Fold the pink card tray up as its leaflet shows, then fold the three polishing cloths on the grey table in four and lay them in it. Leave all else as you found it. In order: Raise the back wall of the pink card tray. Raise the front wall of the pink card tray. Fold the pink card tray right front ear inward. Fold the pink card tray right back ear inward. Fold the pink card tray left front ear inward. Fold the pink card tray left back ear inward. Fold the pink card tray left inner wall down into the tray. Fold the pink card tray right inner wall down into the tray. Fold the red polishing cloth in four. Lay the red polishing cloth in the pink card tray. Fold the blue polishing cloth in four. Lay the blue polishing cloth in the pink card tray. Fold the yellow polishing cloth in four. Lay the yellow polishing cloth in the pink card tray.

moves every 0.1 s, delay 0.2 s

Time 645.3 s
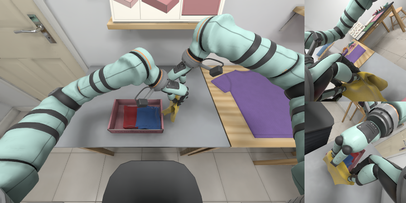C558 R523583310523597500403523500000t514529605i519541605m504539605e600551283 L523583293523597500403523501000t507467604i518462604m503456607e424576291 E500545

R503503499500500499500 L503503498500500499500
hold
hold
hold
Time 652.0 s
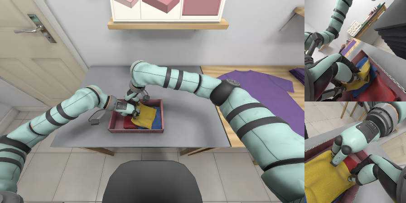C558 R477614310526597499403526500000t514529605i519541605m504539605e558570294 L477614293526597500403526500000t507467604i518462604m503456607e384590256 E500545

R494506500500500504500 L493506499500500504500
R494506500500500504500 L493506499500500504500
R494506500500500504500 L494506499500500504500
R494506499501500504500 L494506498500500504500
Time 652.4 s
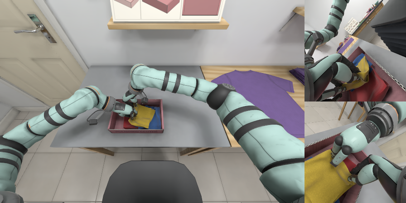C558 R474617311520598500402520501000t514529605i519541605m504539605e557574293 L473617294521598500402521500000t507467604i518462604m503456607e383589255 E500545

R495506499501500503500 L494506498500500504500
R495505499500500503500 L495505498500500504500
R495504499500500504500 L495504499500500504500m502519488
R496503500 L496503499500500503500
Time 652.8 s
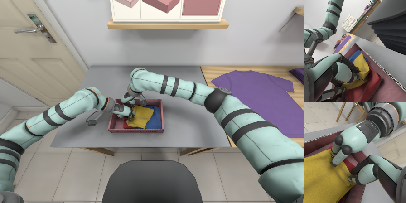C558 R470620311515599500401515501000t514530605i519541605m504539605e556578291 L470620294515599500401515500000t507467604i518462604m503456607e382588254 E500545

R498502500500500502500 L497502499500500502500
R499500499500500502500 L498501499
R500499499 L500500498500500501500e502504499
hold
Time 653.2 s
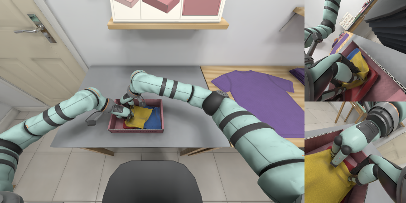C558 R468623311511599500401511501000t514530605i519541605m504539605e555580290 L468622294511599500401511500000t507467604i518462604m503456607e381587254 E500545

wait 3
Rt506543472i494471480 Lt512458473i496525483m502518489
Rt503533483i497481489m501495496 Lt510470484i498514491m501510493
Rt500508496i499503499m500511500 Lt507495497i500493500m500493498
Rt499488500i500519501m499519501 L500498499t506515500i500479502m501481500
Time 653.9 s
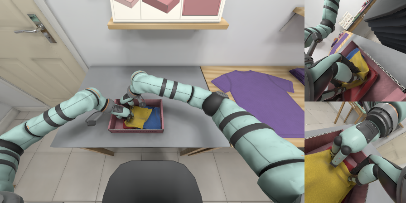C558 R468623311510599500401510501000t514530605i519541605m504539605e555581290 L468623294510599500401510500000t507466604i518462604m503456607e382588254 E500545

Rt499484500i499521499m498521500 L500498499501500500500t506520501i500476501m502483499
Rt499482501i499519499m499516500 Lt505521501i499478500m502487499
Rt500492500i500508499m500507500 Lt501510500i500491499m501495499
Rt500498500i500501500 Lt500502500i500498500m500499500
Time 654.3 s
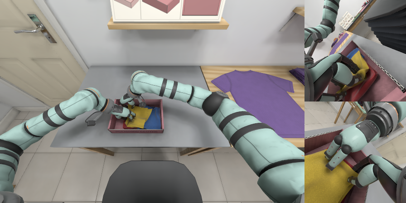C558 R468623311510599500401510501021t513523604i518556606m504556605e555581290 L467622294511599500401511500020t512476604i518445606m503441606e381588254 E500545

Li500502500
hold
Li500501500
R500499499
L500499499
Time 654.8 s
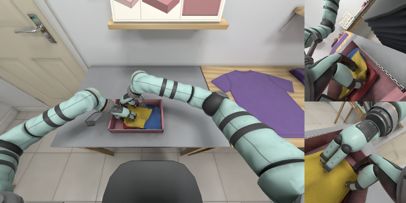C558 R468623311510599500401510501035t513515605i518563605m503563605e555581290 L467622294511599500401511500035t513485604i517437605m503437605e381588254 E500545

R499498499
L499498499
R499498499 L498498499
R498498499 L499498499
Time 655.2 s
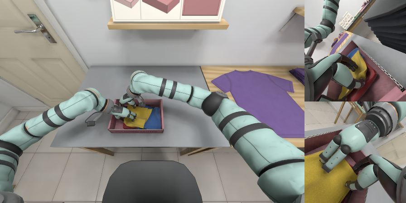C558 R467623311510599500401510501035t513515605i518563605m503563605e555581290 L467623294511599500401511500035t513484604i517437605m503437605e381588254 E500545

R498497499 L499497499
R498495498500500501500 L498496500500500501500
R497493498500500502500 L498495499
R497490499 L499492499500500502500
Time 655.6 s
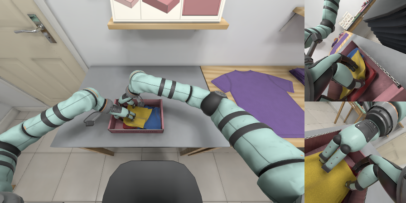C558 R466622311510599500401510501035t513515605i518563605m503563605e554580290 L466622294510599500401510500035t513484604i517437605m503437605e381588253 E500545

R498488499500500502500 L498489499
R499486499 L498488499500500502500
R500485500500500502500 L498487499500500502500
R502484500501501503500 L497486498500499502500
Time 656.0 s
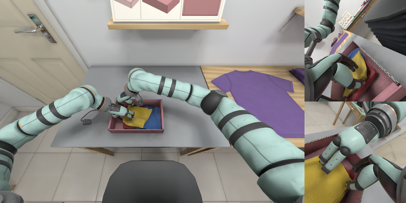C558 R465618311508600500400508501035t513515605i518563605m503563605e553579290 L465619294508600500400508500035t513484604i517437605m503437605e380585254 E500545

R504482499501502504500e507500501 L497485498500498503500
R506481500500502504500 L497484498500497503500
R507482500499502503500 L496483497499497503500
R508482500500502503500 L495482497499497503500
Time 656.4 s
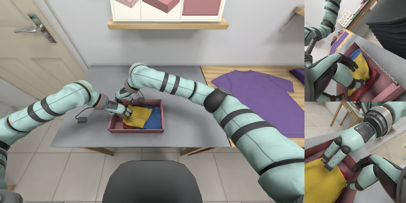C558 R465611311503600500400503503035t513515605i518563605m503563605e556577291 L463613293504600500400504498035t513484604i517437605m503437605e378580256 E500545

R512484500500504502500 L493483496500495502500
R516486499500505500500 L490484496500494502500
R522487498500506500500 L486485495500492501500
R526488499500506500500 L483485495500491500500
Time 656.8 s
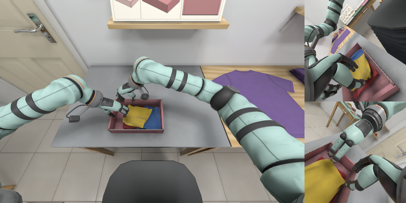C558 R469605312500600500400500508035t513515605i518563605m503563605e561575292 L460606292501600500400501491035t513484604i517437605m503437605e375573256 E500545

R525490499500505500500 L482487495500493500500
R522493498499504500500 L484490495500494500500
R516495498 L489493496500495500500
R510496499500501499500 L493496498
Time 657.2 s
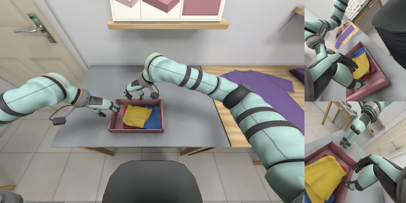C558 R479600311499600500401499516035t513515605i518563605m503563605e571573292 L452600291500600500402500480035t513484604i517437605m503437605e369564249 E500545

R505498500 L497498499
L499498499
hold
hold
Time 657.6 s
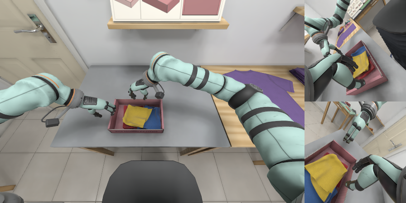C558 R483600311500600500402500518035t513515605i518563605m503563605e575572291 L449599290500600500403501477035t513484604i517437605m503437605e367560245 E500545

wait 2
R502498499 L502499499
L503499499
R502499499
L501498499
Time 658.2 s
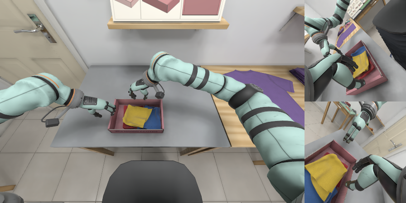C558 R483599311500600500402500517035t513515605i518563605m503563605e575572291 L449599290500600500403500477035t513484604i517437605m503437605e367560245 E500545

hold
hold
R506497498500502500500t500495500i500506500m500505500 L498497499500498500500t500506500i500494500m500494500
R512494497500504501500t500489500i500511500m500511500 L493495499500496500500t500512500i500488500m500488500
R521491496500506501500t500484500i500516500m500515500 L487492499500494501500t500516500i500484500m500484500e495488488
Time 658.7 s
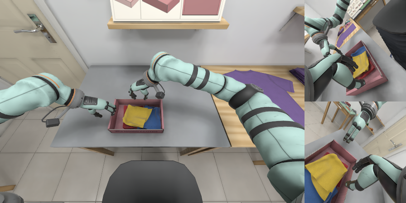C558 R484600311500600500402500518035t513515605i518563605m503564605e575572291 L449599290500600500403500476035t513485604i517437605m503437605e367560245 E500545

R530489495500508500500t500482500i500517500m500517500 L482489500500492500500t500518500i500483500m500483500e494483482
R535487494500510500500t500483499i500515499m500516500 L478487501500490500500t500516499i500487500m500484500e493476477
R537486492500511500500i500510499e533492487 L475487500500489500500i500491499
R538488492499511499500 L475489500500488501500
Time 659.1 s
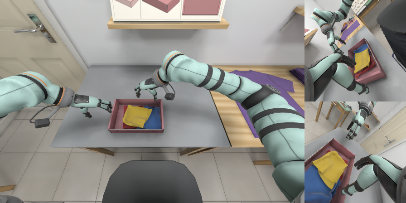C558 R494596310499600500404499528073t512497605i518583605m503582606e584570288 L443596291501600500406501466074t513504605i518417605m503418606e365555239 E500545

R538489492499511499500 L477489501500489501500
R539489492500511500500t500499500 L478489501500489501500
R539491491499512500500 L477490501500489500500
R538491490499512499500 L477491500500489500500
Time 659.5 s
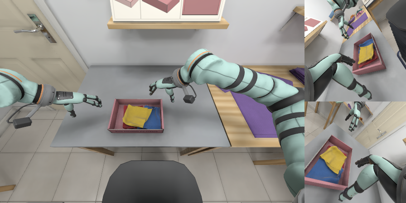C558 R510591307499600501410499544081t513490603i518588604m503589606e599565282 L432591292500600500413500451081t513510603i518411604m503410605e363542228 E500545

R538491489499513499500 L477492500500489501500
R538492489499514500500 L477492501500488501500
R539493488500514500500e528484464 L478492501500488501500
R539493487500513499500 L479492501500489501500
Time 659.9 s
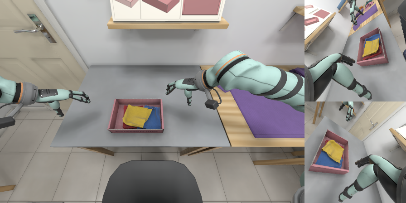C558 R527588302500600500420500560081t513489603i518588605m503589606e614558270 L422588293501600500423501437081t513510603i518411604m503410605e362549219 E500545

R538494487499513499500 L480493501500489500500
R530496489499511500500 L483495501499491500500
R522497492500508499500e510489475 L488496501499493501500
R516497493500505499500e504532488 L490497501500494501500
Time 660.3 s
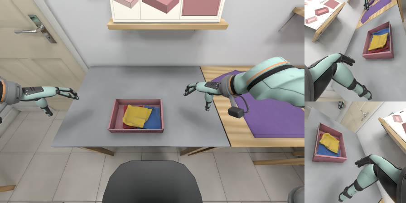C558 R543586297499600500434500575081t513489603i518588605m503589606e625549253 L412586294501600500435501424081t513510603i518411604m503410605e362553214 E500545

R516497494499505500500e497570496 L491497501500495500500
R517498496499506500500e490574499 L493497500500496500500
R513499498e488550501 L496498499
R506499498500502499500e493522502
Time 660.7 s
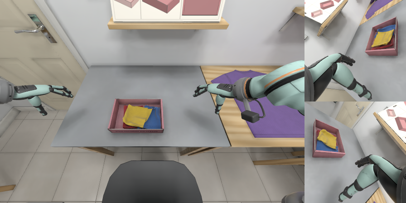C558 R550585295499600500441500581081t513489603i518588605m503589606e628560245 L408585295501600500441500419081t513510603i518411604m503410605e362553212 E500545

hold
L500498499
hold
hold
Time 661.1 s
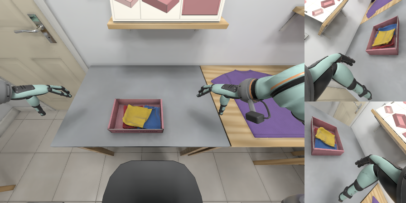C558 R552585294500600500443500582081t513489603i518588605m503589606e625573245 L407585294500600500442500419081t513510603i518411604m503410605e362554211 E500545

hold
hold
hold
hold
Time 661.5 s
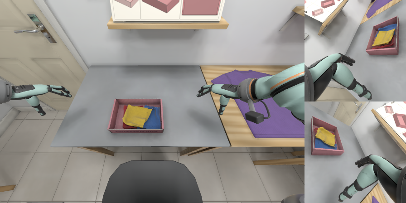C558 R552585294500600499443500582081t513489603i518588605m503589606e625573245 L407584294500600500442500419081t513510603i518411604m503410605e362554211 E500545

hold
hold
hold
hold
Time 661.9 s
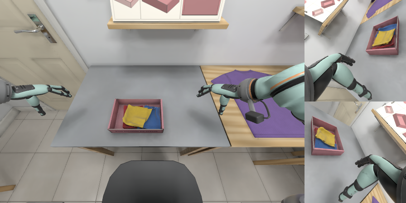C558 R552585294500600499443500582081t513489603i518588605m503589606e625573245 L407584294500600500442500419081t513510603i518411604m503410605e362554212 E500545

done
